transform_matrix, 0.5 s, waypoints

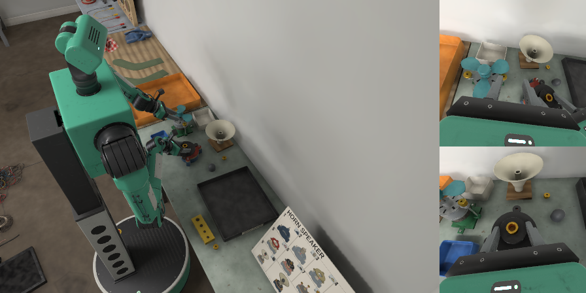R 404 142 900, 75 19 -64, 25 -97 1, 58. L 423 288 996, 74 -13 -66, -12 -99 6, 44. Base. Camera 32 -954 2183, 31 59 -75, 88 -47 0
right matrix: 0.615 0.252 0.747 0.404 0.165 -0.968 0.190 0.142 0.771 0.006 -0.637 0.900; gripper: 0.058
left matrix: 0.663 -0.125 0.738 0.423 -0.040 -0.991 -0.131 0.288 0.748 0.058 -0.662 0.996; gripper: 0.044
base: 0.000 0.000 0.000

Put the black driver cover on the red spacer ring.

right matrix: 0.614 0.259 0.746 0.424 0.169 -0.966 0.196 0.149 0.771 0.006 -0.637 0.883; gripper: 0.048
left matrix: 0.663 -0.125 0.738 0.423 -0.041 -0.991 -0.131 0.288 0.748 0.056 -0.661 0.996
